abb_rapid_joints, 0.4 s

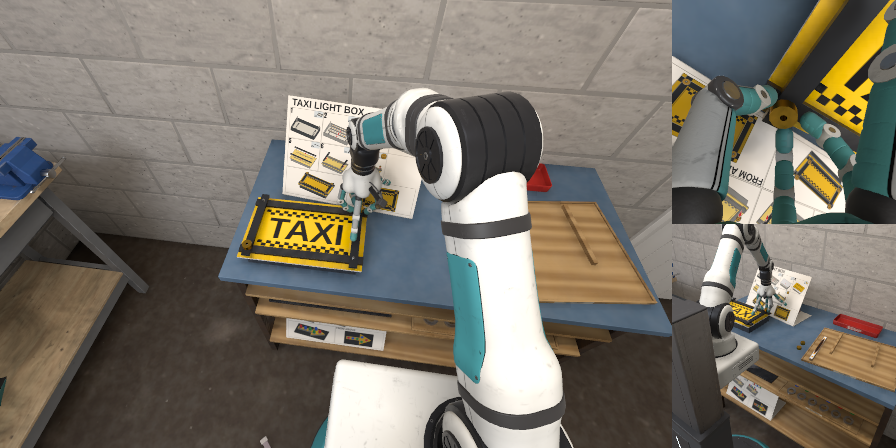R joints -21 39 91 0 50 -48, 610 214 88, 0 0 -100, 35 94 0, 31, tips 0 -23 147, 108 -35 134, 14 19 147, -14 19 147, -112 -37 130. Torso joints 718. Base. Head 8 53. Camera 16 199 796, 59 8 -80, 14 -99 0
MoveAbsJ [-21.2,39.5,90.8,0.0,49.7,-48.4], vmax, fine, tool0;
g_MoveTo 31.1;
Set_thumb [0.0,-23.3,146.8];
Set_index [108.2,-34.9,133.5];
Set_middle [14.3,18.9,146.8];
Set_ring [-13.6,19.3,146.6];
Set_little [-112.4,-36.9,129.5];
Set_torso [718.2];
Set_base [0.0,0.0,0.0];
Set_head [8.0,53.1];

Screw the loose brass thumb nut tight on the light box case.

MoveAbsJ [-21.3,39.5,90.7,-0.1,49.7,-47.5], vmax, fine, tool0;
g_MoveTo 8.5;
Set_thumb [0.0,-16.6,146.9];
Set_index [112.6,-36.4,129.1];
Set_middle [10.0,13.9,146.8];
Set_ring [-10.6,15.3,146.5];
Set_little [-111.9,-36.8,130.0];
Set_base [-0.1,0.0,0.0];
Set_head [7.9,53.1];
